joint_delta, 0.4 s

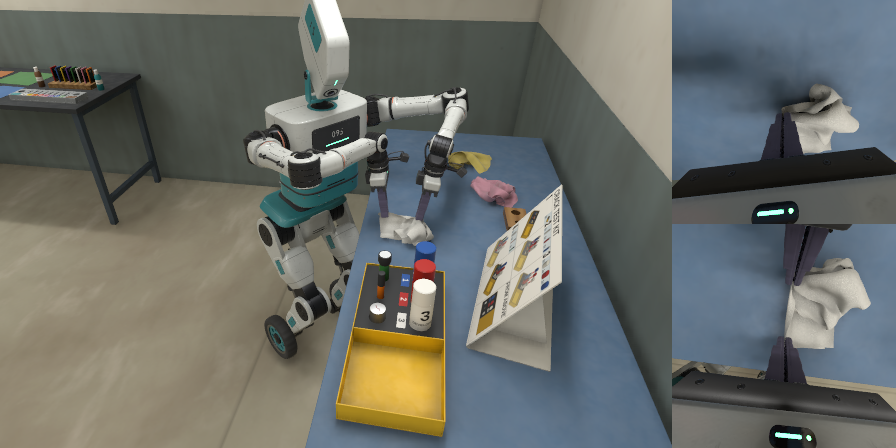R joints 100 11 -93 113 -89 81 -117, 343 43 40, 12 10 -99, 65 -76 0, 2. L joints 105 35 -104 100 -69 80 103, 432 119 40, -12 -11 -99, 67 -74 0, 3. Torso joints 279. Base. Camera 1243 -895 888, -64 52 -57, 64 77 -1

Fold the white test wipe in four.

R491459491496486493537502 L498542490549483490505502 B500500500
